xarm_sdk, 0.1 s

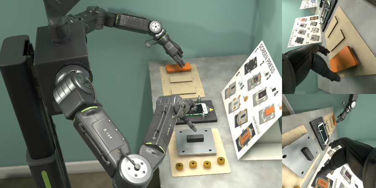R 465 -145 131, 56 -9 -82, 16 99 0, 81, tips 13 -11 103, 20 89 104, 5 90 105, -8 34 55, -18 33 50. L 560 393 55, 48 11 -87, -22 97 0, 78, tips 13 6 104, 20 -85 105, 5 -85 105, -8 -34 55, -18 -33 49. Base. Camera 144 -1103 992, 12 80 -59, 98 -19 -7
right.set_servo_cartesian([464.5, -145.5, 130.8, 179.8, 34.8, 170.5])
right.set_gripper_position(850)
right.move_thumb(12.7, -10.6, 103.2)
right.move_index(19.7, 89.0, 104.3)
right.move_middle(5.3, 89.6, 105.3)
right.move_ring(-8.2, 33.9, 55.4)
right.move_little(-18.2, 32.5, 50.4)
left.set_servo_cartesian([560.1, 392.5, 55.4, -179.8, 29.7, -167.1])
left.set_gripper_position(824)
left.move_thumb(12.8, 5.7, 104.3)
left.move_index(19.5, -85.2, 105.2)
left.move_middle(5.3, -84.9, 105.3)
left.move_ring(-8.2, -33.5, 55.2)
left.move_little(-18.2, -33.3, 49.4)
base.move(0.0, 0.0, 0.0)

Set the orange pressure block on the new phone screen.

right.set_servo_cartesian([464.5, -145.6, 130.7, 179.8, 34.8, 170.5])
right.move_thumb(12.5, -10.3, 103.3)
right.move_index(19.2, 89.0, 104.3)
right.move_middle(4.8, 89.6, 105.3)
right.move_ring(-8.3, 33.9, 55.3)
right.move_little(-18.1, 32.5, 50.4)
left.set_servo_cartesian([560.7, 390.9, 38.6, -180.2, 30.0, -167.2])
left.set_gripper_position(826)
left.move_thumb(12.4, 6.5, 104.3)
left.move_index(19.5, -85.8, 105.2)
left.move_ring(-8.2, -33.5, 55.3)
left.move_little(-18.4, -33.4, 48.8)
base.move(-0.1, 0.1, 0.0)
